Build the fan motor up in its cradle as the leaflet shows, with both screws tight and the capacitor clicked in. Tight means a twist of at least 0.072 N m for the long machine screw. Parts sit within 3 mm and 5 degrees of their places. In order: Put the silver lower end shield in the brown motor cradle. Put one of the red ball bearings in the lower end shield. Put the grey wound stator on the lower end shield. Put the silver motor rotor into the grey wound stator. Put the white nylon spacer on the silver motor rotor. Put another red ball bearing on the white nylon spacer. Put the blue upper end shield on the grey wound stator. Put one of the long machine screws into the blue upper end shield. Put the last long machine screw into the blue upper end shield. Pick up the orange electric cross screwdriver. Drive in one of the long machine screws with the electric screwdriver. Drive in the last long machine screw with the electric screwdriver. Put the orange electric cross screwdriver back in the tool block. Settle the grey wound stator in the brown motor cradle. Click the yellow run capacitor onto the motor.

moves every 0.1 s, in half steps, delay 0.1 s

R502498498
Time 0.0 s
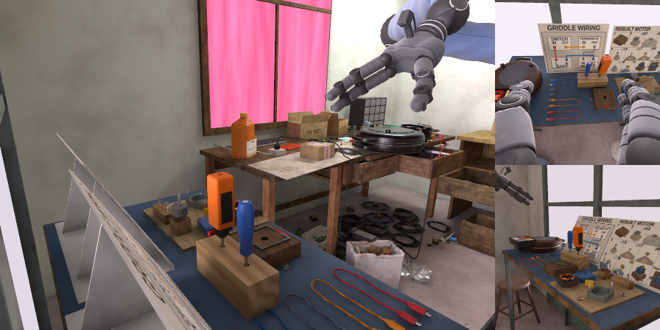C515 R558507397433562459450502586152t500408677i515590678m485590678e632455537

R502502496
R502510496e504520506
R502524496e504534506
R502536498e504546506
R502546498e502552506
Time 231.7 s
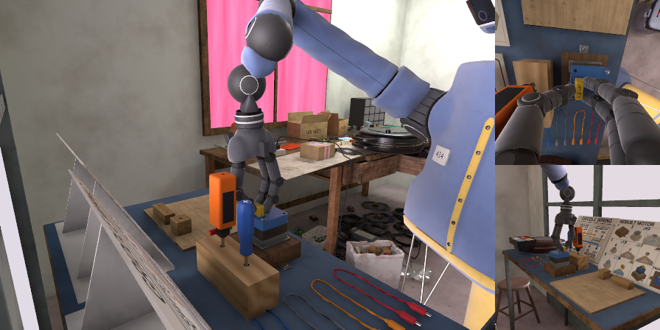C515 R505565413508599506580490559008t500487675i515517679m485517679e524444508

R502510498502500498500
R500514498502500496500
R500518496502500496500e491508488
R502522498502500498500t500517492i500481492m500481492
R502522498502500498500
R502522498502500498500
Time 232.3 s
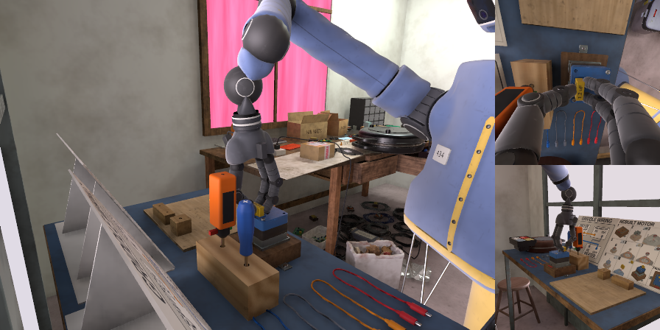C515 R504565412510599508580487559007t500488674i515518678m485518678e523444506

hold
hold
R504512500498500502500
R504504500496500504500
R504498500496500506500
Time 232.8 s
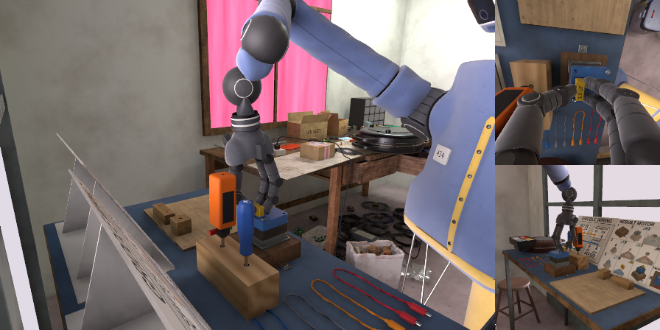C515 R504566412511599508580486558007t500489673i515518678m485518678e523444505

R506492500
hold
R504494498498500502500
hold
hold
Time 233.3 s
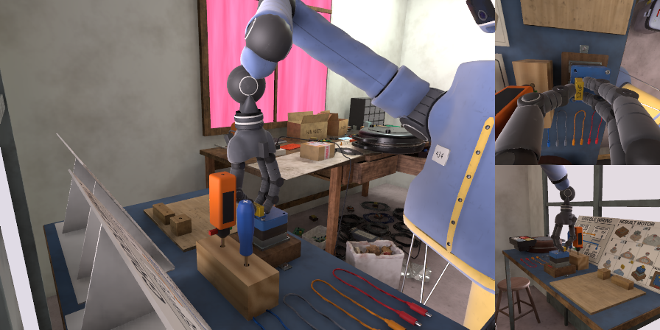C515 R504565412508600506580490559008t500487674i515518678m485518678e524444508

hold
R502498498t500510496i500491497m500491497
Rt500500499i500499500m500499500
R502500498t500498500i500501500m500501500
R502500498t500498500i500503500m500503500
Rt500497500i500503499m500503499
R502496498
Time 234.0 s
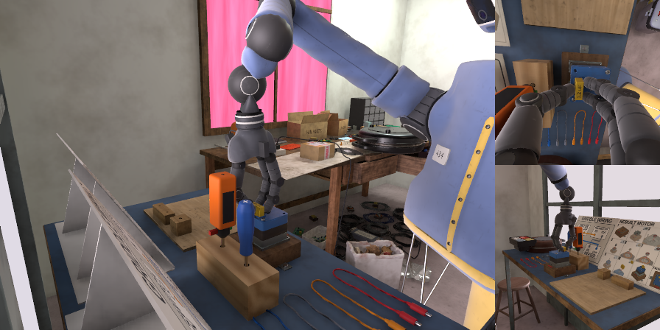C515 R505565413508600505580490559013t500484675i515520679m485520679e524444508

R502478498i500501500
R502458498t500497501
R504456498t500496501
R502466498
R502482498t500497501
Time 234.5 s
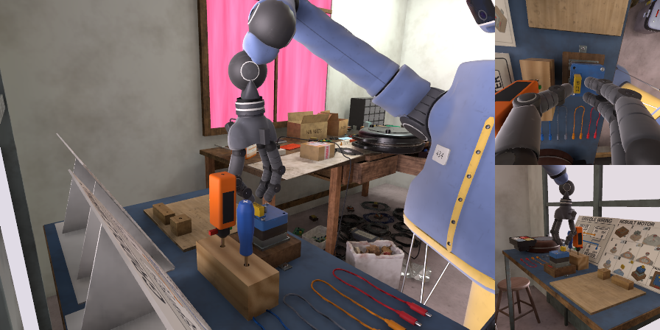C515 R505559413508600505580491559018t500481675i515522678m485521678e526441509

hold
hold
hold
hold
R510478502t500491500i500508500m500508500e514484503
R522458509500500502500t500485500i500514500m500514500e535460512
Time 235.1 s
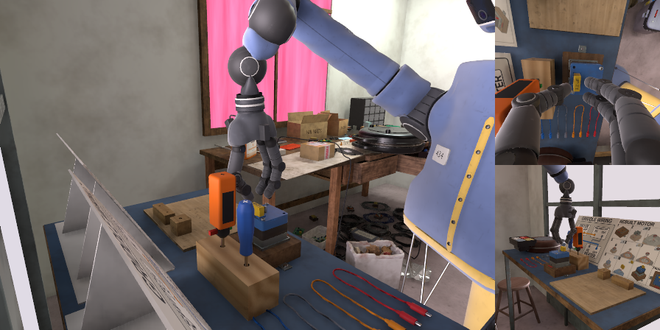C515 R505556413508600506580490559022t500478676i515522678m485522678e527440509

R537446516496500510500e546458542
R549442524489500520500e548468576
R555444531483500527500e553478601
R559448531480500533500e557484605
R555454527481500531500e558488595
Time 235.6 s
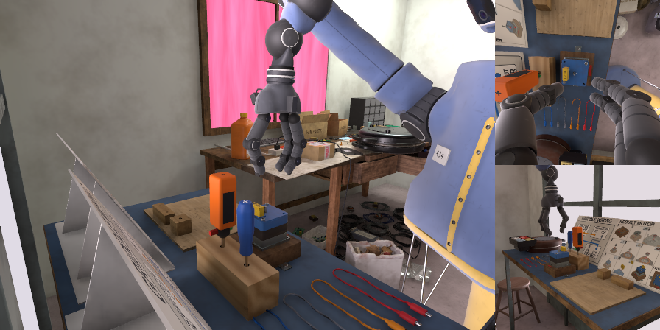C515 R516542419490599496580510559050t500463676i515535678m485535678e540430524

R547460520483498525500
R535472514489498518500
R524482509493500512500
R512490503496500506500
hold
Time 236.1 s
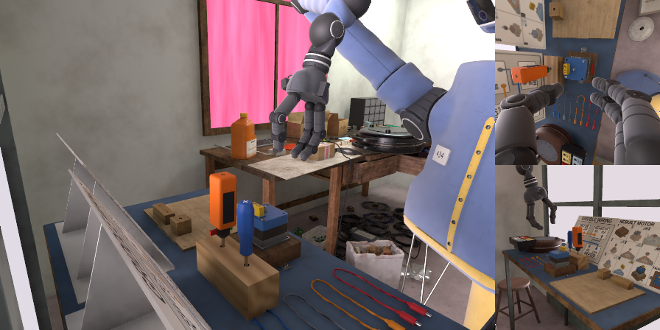C515 R525534423471594484576533556050t500463676i515535678m485535678e553426541

hold
hold
hold
hold
hold
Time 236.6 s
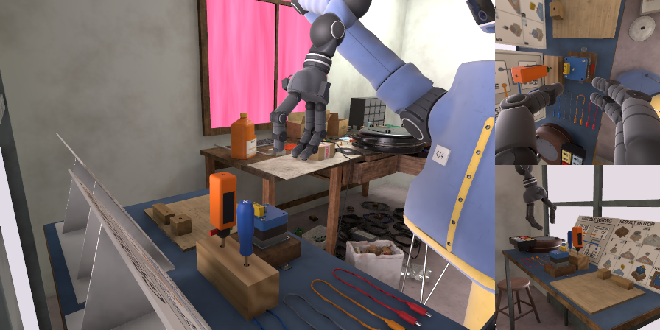C515 R525534423471594484576533556050t500463676i515535678m485535678e553427542

hold
hold
hold
hold
hold
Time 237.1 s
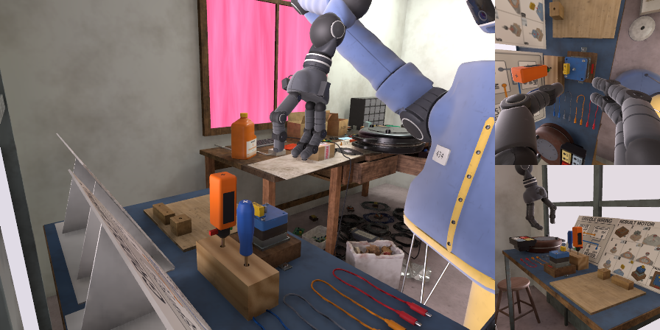C515 R525534423471594484576533556050t500463676i515535678m485535678e553427542

done
